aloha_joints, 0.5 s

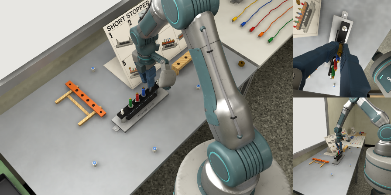R joints 11 39 110 -4 37 -104, 509 -107 122, -12 -2 -99, -99 -9 12, 10. Torso joints 276. Camera -98 416 1187, 43 -36 -82, -64 -77 0
[0.200, 0.686, 1.914, -0.064, 0.651, -1.810, 0.11, 0.276]

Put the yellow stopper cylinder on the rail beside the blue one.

[0.202, 0.700, 1.911, -0.055, 0.638, -1.820, 0.00, 0.276]
